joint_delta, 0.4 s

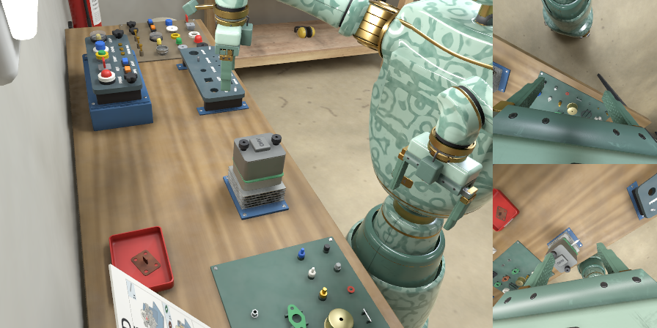R joints 120 55 -92 99 -124 133 37, 470 -307 285, 0 -2 -100, -65 -76 1, 80. L joints 131 39 -110 132 136 -88 112, 339 137 198, 0 -1 -100, 0 100 -1, 110. Torso joints 320. Base. Camera 958 368 740, -49 -59 -65, -80 59 6

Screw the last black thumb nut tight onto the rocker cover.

R503501497499498503496500 B500500500
